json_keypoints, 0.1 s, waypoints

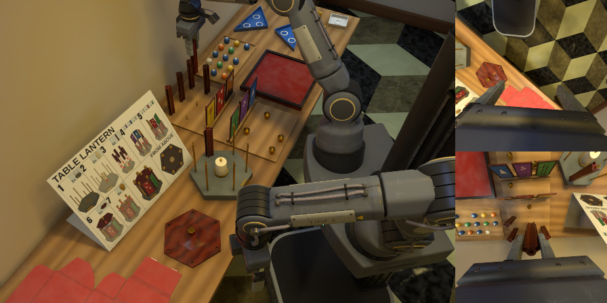R 449 -551 1105, 0 0 -100, 59 81 0, 31. L 435 221 1124, 0 0 -100, 0 100 0, 110. Base. Camera 556 573 1987, -12 -60 -79, -98 20 0
{"right": {"points": [448.6, -550.5, 1224.9, 433.9, -571.6, 1105.0, 464.0, -530.1, 1104.9]}, "left": {"points": [435.2, 221.0, 1243.8, 434.9, 286.1, 1123.9, 434.9, 156.1, 1123.8]}, "base": [0.0, 0.0, 0.000]}

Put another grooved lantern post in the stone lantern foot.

{"right": {"points": [460.8, -474.6, 1257.4, 455.8, -483.5, 1137.3, 466.4, -465.3, 1137.4]}, "left": {"points": [435.1, 221.1, 1243.8, 435.0, 286.1, 1123.8, 435.0, 156.1, 1123.8]}, "base": [0.0, 0.1, 0.000]}
